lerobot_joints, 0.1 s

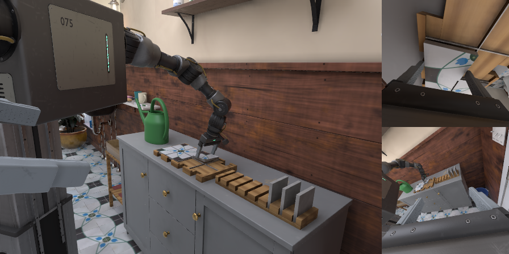R joints -28 62 52 132 -62 38 -97, 344 -348 435, 35 87 -34, 86 -44 -26, 110. L joints 62 68 -111 67 -61 -2 -124, 290 685 50, -30 17 -94, -60 -80 5, 99. Torso joints 927. Base. Camera 536 -524 505, -26 94 -24, 96 27 2
{"right_j1.pos": -27.7, "right_j2.pos": 62.4, "right_j3.pos": 52.0, "right_j4.pos": 131.9, "right_j5.pos": -61.6, "right_j6.pos": 37.9, "right_j7.pos": -97.3, "right_grip.pos": 100, "left_j1.pos": 62.4, "left_j2.pos": 68.1, "left_j3.pos": -110.6, "left_j4.pos": 67.4, "left_j5.pos": -61.2, "left_j6.pos": -2.3, "left_j7.pos": -124.0, "left_grip.pos": 90, "t1.pos": 926.9, "forward.pos": 0.0, "left.pos": 0.0, "turn_left.pos": 0.0}

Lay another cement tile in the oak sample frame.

{"right_j1.pos": -27.8, "right_j2.pos": 62.4, "right_j3.pos": 52.0, "right_j4.pos": 131.9, "right_j5.pos": -61.6, "right_j6.pos": 37.9, "right_j7.pos": -97.3, "right_grip.pos": 100, "left_j1.pos": 61.9, "left_j2.pos": 67.4, "left_j3.pos": -110.8, "left_j4.pos": 68.3, "left_j5.pos": -61.0, "left_j6.pos": -5.1, "left_j7.pos": -121.7, "left_grip.pos": 81, "t1.pos": 926.9, "forward.pos": 0.0, "left.pos": 0.0, "turn_left.pos": 0.0}
